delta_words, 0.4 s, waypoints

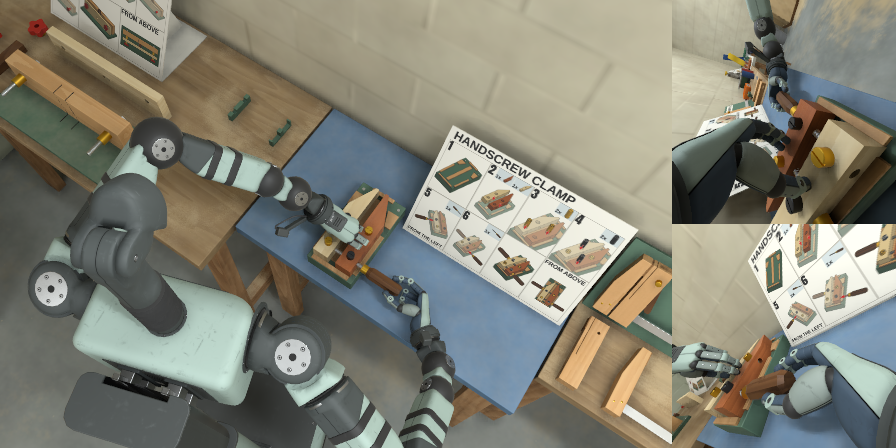R 126 1306 427, -82 1 57, 56 18 81, 28, tips 13 19 104, 20 58 106, 6 59 105, -8 34 55. L 30 1275 541, 24 94 26, -81 4 59, 48, tips 12 -9 105, 20 -69 105, 6 -70 105, -8 -34 55. Base. Camera 2215, 0 91 41, 100 0 0

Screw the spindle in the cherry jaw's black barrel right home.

R down 1 tipnear 19 tipleft 13 close 6t500505499i499496499m499497499r500500500 L left 1 down 4 tipaway 0 open 2t501501499i501499500m500500500r500500500 B500500500
